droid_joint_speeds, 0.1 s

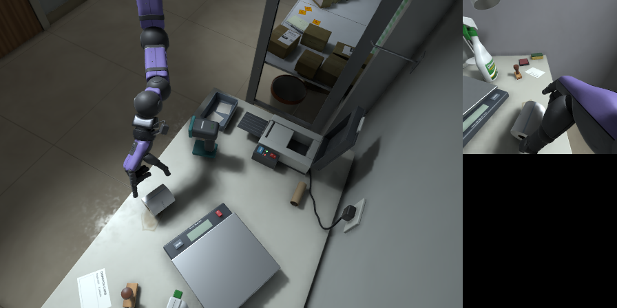R joints -38 18 86 23 -53 46, 539 358 866, 19 58 -79, 94 -34 -2, 65, tips 15 -10 122, 16 103 119, 6 37 90, -8 32 80, -20 33 74. Torso joints 282. Base. Camera 796 672 1676, -50 -16 -85, -46 88 10

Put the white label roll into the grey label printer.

[0.00, 0.06, -0.26, -0.11, 0.18, 0.13, 0.35, -0.001, 0.047, 0.003, 0.001, -0.042, 0.006, 0.000, 0.000, 0.000, 0.000, -0.005, -0.015, 0.007, -0.005, -0.016, 0.000, 0.000, 0.000, 0.00]
